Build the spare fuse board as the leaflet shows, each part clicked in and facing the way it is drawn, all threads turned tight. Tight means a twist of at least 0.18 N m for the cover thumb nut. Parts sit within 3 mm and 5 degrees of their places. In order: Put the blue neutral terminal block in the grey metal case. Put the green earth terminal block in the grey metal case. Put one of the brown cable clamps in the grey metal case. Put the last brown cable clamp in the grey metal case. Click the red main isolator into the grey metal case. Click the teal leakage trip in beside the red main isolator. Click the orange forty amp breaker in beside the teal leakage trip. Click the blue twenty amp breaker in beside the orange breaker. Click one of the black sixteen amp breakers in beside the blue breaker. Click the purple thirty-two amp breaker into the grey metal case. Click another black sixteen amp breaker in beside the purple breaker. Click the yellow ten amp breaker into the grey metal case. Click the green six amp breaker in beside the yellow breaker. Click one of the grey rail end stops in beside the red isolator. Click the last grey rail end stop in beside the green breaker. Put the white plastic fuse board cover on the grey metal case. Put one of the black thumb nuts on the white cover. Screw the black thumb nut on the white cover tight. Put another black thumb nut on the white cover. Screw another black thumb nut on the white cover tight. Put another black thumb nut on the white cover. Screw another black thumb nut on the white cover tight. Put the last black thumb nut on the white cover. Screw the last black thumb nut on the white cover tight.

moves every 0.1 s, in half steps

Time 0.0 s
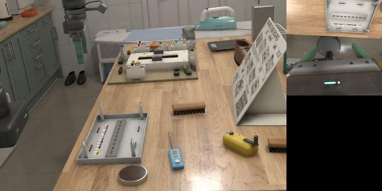C522 R442584550500600500506500400110e361493582

R497498501
B502502499
B507509497
R501500503 B514518494
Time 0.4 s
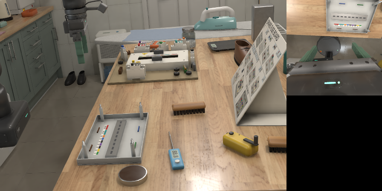C522 R443584551500600500505500400110e362493583

B521527492
B527535489
B532541487
B536546485
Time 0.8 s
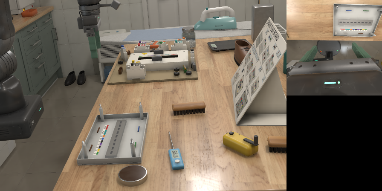C522 R453584564500600500502500400110e372493597

B539550484
B541552483
B542552483
B541551484
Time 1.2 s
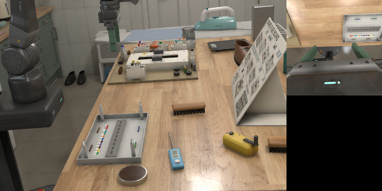C522 R469584581500600500497500400110e389493617

B538549484
B535545485
B531540487
B525533490
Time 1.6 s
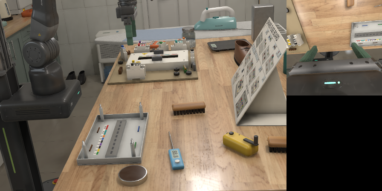C522 R482584594500600500492500400110e405493635

B519525492
B513516495
B506507498
hold
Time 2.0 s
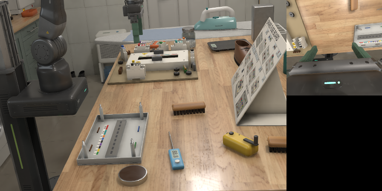C522 R487584598500600500491500400110e411493641

hold
R503502514500504500460
R513508536500510500460
R521514565500518500460
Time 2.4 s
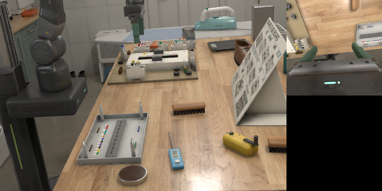C522 R488585603500600500486500401110e411493642

R528518586500524500500
R533520598500528500460
R533522601501530498500
R535522602501530498500
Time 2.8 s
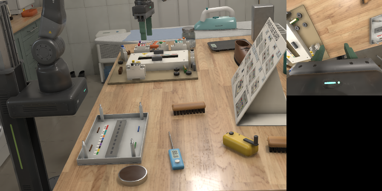C522 R495590624500600500465500406061e413493647

R534522604500528500500
R534522604500528500500
R533522601501530498500
R534522600501530498500
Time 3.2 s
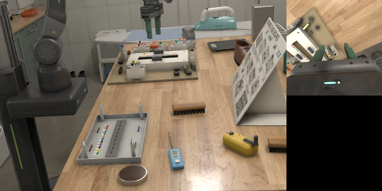C522 R503595646500600499446499416061e419495653

R533522601503530499500
R535522602503530499500
R533522601501528498500
R533522601501528498500
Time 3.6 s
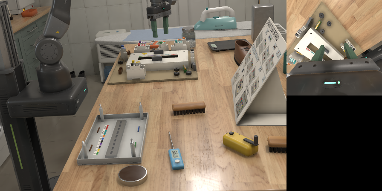C522 R510600668500600499429499430061e427498660

R533520601501530498500
R534522600501530498500
R534522600503530499500
R533522598502530501500
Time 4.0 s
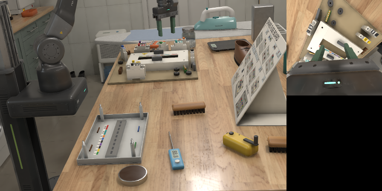C522 R518605690500600500415500447061e436504671

R532522600500528500500
R533524601501528498500
R533526598501530498500
R534530597501530498500
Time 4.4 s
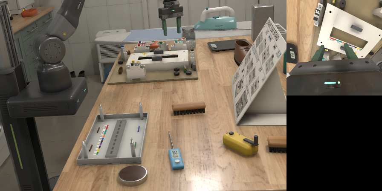C522 R525611712500600499405500467061e444512683

R532532596501528498500
R530536592503526499500
R528538584503524499500
R519536557501518498500
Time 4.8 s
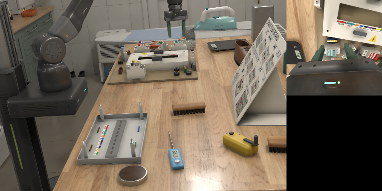C522 R532619732500600500401500486061e452525695

R509530531501510498500
R501514510
R500502500
hold
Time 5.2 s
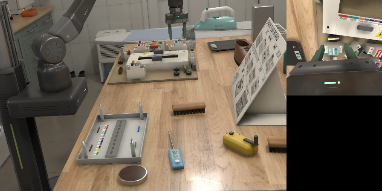C522 R532622734500600500401500489061e454528698

hold
hold
hold
R497498498
R497496498
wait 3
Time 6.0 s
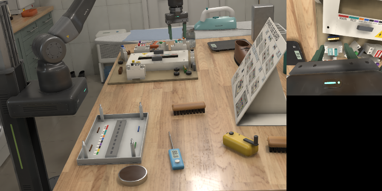C522 R532622734500600500401500488061e454528698

R501512498
R504530498
R502554497
R499570497500500500500
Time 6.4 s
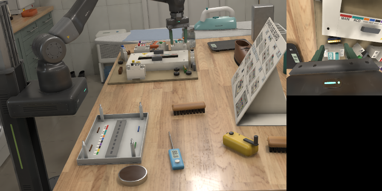C522 R533631734500600500401500488061e456531699

R498574499
R498566499
R497548498
R497530498
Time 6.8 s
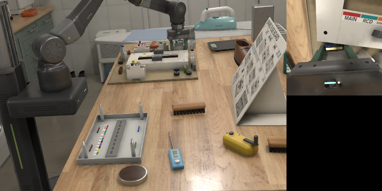C522 R533644734500600500401500488061e460537702

R498514499
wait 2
R497496498500500500460
R497498498500500500460
R498498499500500500460
hold
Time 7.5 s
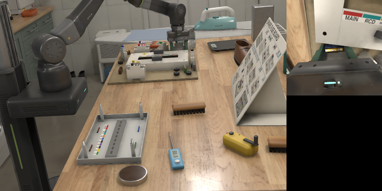C522 R533645734500600500401500488061e460538702

hold
hold
hold
R498498496500500500460
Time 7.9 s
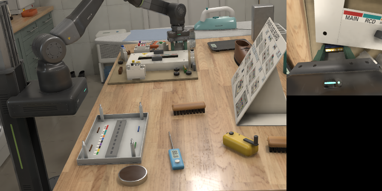C522 R533645734500600500401500488053e460538702

R498498496500500500490
R498498499500500500490
R498498499500500500490
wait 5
R498482499
R498460499
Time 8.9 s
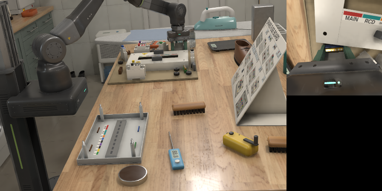C522 R533644734500600500401500488053e460538702

R498428499
R497408498
R497412493500498500500
R495430485500496500500
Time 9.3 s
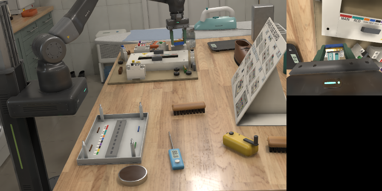C522 R533627734500600500401500488053e456530699

R487448457500492500500
R477460424500486500500
R472474402500482500500
R470482394500478500500
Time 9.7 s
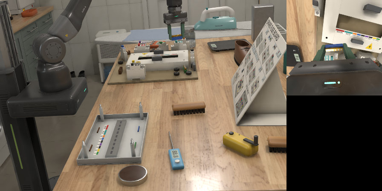C522 R529619720500600500402500478053e451520690

R469488391500478500500
R468492390500478500500
R468494390499478502500
R469496391497480501500
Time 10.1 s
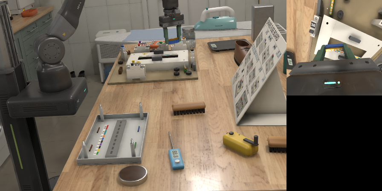C522 R523617696500600500407500462053e445511677

R469496391498480499500
R468496390500478500500
R468498390500478500500
R469500391500478500500
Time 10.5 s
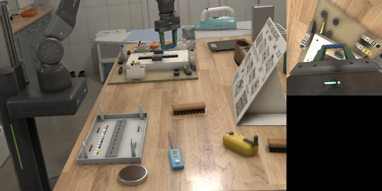C522 R517617673500600500415500448053e441505666

R468498393499478502500
R469496391497480501500
R469498391498480499500
R468498393500478500500
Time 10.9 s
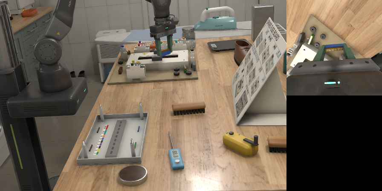C522 R511617649500600500424500435053e437502656

R468500393500478500500
R469498391498478499500
R468498393497478501500
R468498393497480501500
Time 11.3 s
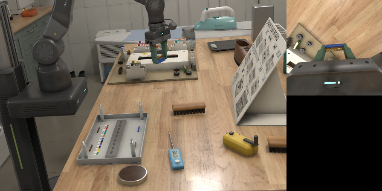C522 R505617626500600500436500423053e435501646

R468498393500480500500
R468498393500478500500
R468500393497478501500
R468500393497478501500
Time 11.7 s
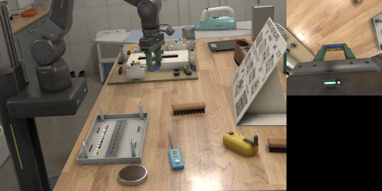C522 R498617602500600500449500414053e434501637

R470498394500478500500
R470498394500478500500
R471500392498478499500
R468502393497478501500
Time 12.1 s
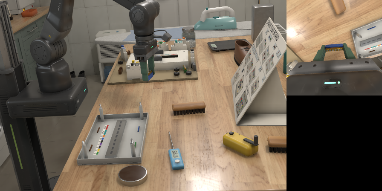C522 R492617579500600501464501407053e434504626

R467502394497480501500
R469504395500480500500
R470506394500478500500
R469510395498478499500
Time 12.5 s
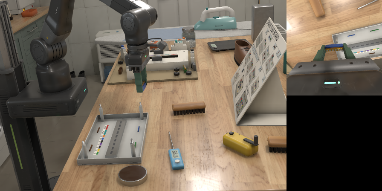C522 R486618555500600501479501402053e435508613

R471518404498480499500
R475528416497484501500
R484544447497490501500
R494556480
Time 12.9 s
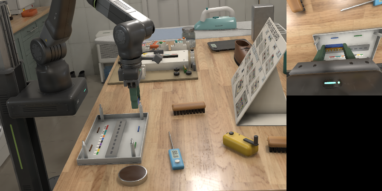C522 R481625537500600500491500400053e437515601

R498562499500498500500
R498564503
R498554503
R499538502
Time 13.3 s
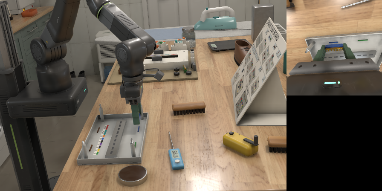C522 R481639537500600500492500400053e442521597

R499518502
R498504503
R498498503
hold
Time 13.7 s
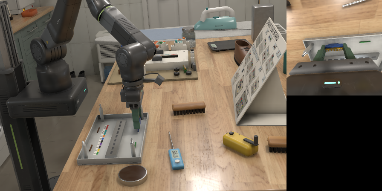C522 R481641537500600500492500400053e443522596

hold
hold
R498498503
R498498506
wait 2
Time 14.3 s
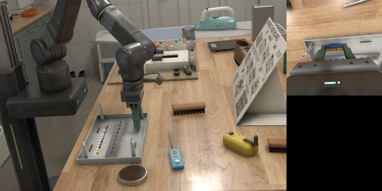C522 R481641538500600500492500400053e443522596

hold
R497506501
R496514502
R498516503
R498516503
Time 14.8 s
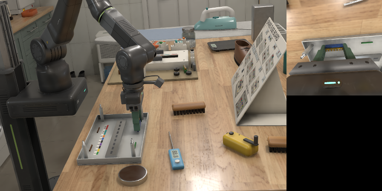C522 R481644538500600500492500400053e444523596

R498518503
R498522503
R499524502
R499532502
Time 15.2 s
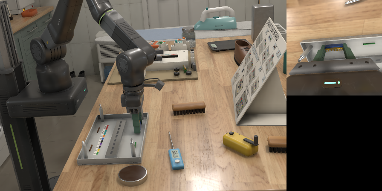C522 R481646538500600500492500400053e445524595

R499534502
R499532502
R499520502
R499506502
